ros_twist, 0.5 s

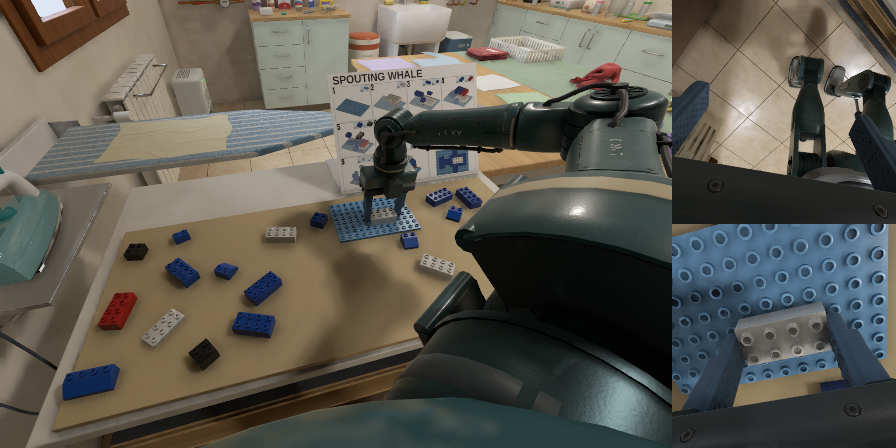R 386 -511 859, 1 -1 -100, -53 -85 0, 62. L 298 285 1125, 0 0 -100, 0 -100 0, 110. Base. Head -45 43. Camera 85 -56 1312, 52 -52 -67, -71 -71 0

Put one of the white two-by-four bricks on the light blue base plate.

right_twist: {linear: {x: -0.001, y: 0.001, z: 0.035}, angular: {x: 0.00, y: 0.00, z: 0.00}}
right_gripper: {position: 0.073}
left_twist: {linear: {x: 0.000, y: 0.000, z: 0.000}, angular: {x: 0.00, y: 0.00, z: 0.00}}
left_gripper: {position: 0.110}
cmd_vel: {linear: {x: 0.001, y: 0.000}, angular: {z: 0.001}}
head: {pan: 0.00, tilt: 0.00}
